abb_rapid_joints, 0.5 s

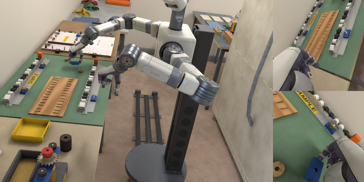R joints 84 49 -95 93 65 -49 35, 641 -214 40, 0 -1 -100, 95 32 0, 29, tips 15 16 124, 15 78 125, 6 43 67, -10 40 60, -21 39 54. L joints 88 108 -69 117 117 -74 -30, 359 442 224, 0 0 -100, -77 64 0, 41, tips 15 -8 125, 15 -86 126, 6 -43 75, -10 -41 66, -21 -39 59. Torso joints 671. Base. Camera 301 1512 813, -5 -88 -48, -99 -1 12
T_ROB_R: MoveAbsJ [84.3,48.9,-95.2,93.0,64.6,-48.7,35.5], vmax, fine, tool0;
T_ROB_R: g_MoveTo 29.5;
T_ROB_R: Set_thumb [14.9,16.2,124.3];
T_ROB_R: Set_index [14.5,77.9,125.5];
T_ROB_R: Set_middle [6.4,43.5,67.3];
T_ROB_R: Set_ring [-9.6,40.2,59.9];
T_ROB_R: Set_little [-21.1,39.2,53.8];
T_ROB_L: MoveAbsJ [87.8,107.9,-68.6,116.6,117.3,-74.3,-29.6], vmax, fine, tool0;
T_ROB_L: g_MoveTo 41.5;
T_ROB_L: Set_thumb [14.8,-8.0,124.5];
T_ROB_L: Set_index [14.6,-85.5,125.7];
T_ROB_L: Set_middle [6.4,-43.4,74.5];
T_ROB_L: Set_ring [-9.7,-40.6,65.7];
T_ROB_L: Set_little [-21.0,-39.2,59.4];
Set_torso [670.8];
Set_base [0.0,0.0,0.0];

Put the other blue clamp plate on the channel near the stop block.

T_ROB_R: MoveAbsJ [82.3,57.8,-91.8,104.0,95.7,-47.4,-19.7], vmax, fine, tool0;
T_ROB_R: g_MoveTo 15.0;
T_ROB_R: Set_thumb [15.8,31.4,122.1];
T_ROB_R: Set_index [16.0,63.6,123.5];
T_ROB_R: Set_middle [6.4,43.5,63.8];
T_ROB_R: Set_ring [-9.6,41.3,56.5];
T_ROB_R: Set_little [-21.1,40.2,52.0];
T_ROB_L: MoveAbsJ [87.7,108.0,-68.9,116.8,117.3,-74.0,-29.7], vmax, fine, tool0;
T_ROB_L: g_MoveTo 41.7;
T_ROB_L: Set_thumb [14.8,-8.1,124.6];
T_ROB_L: Set_index [14.5,-85.5,125.7];
T_ROB_L: Set_middle [6.4,-43.5,74.6];
T_ROB_L: Set_ring [-9.8,-40.6,64.9];
T_ROB_L: Set_little [-21.5,-39.3,59.3];
Set_torso [673.1];
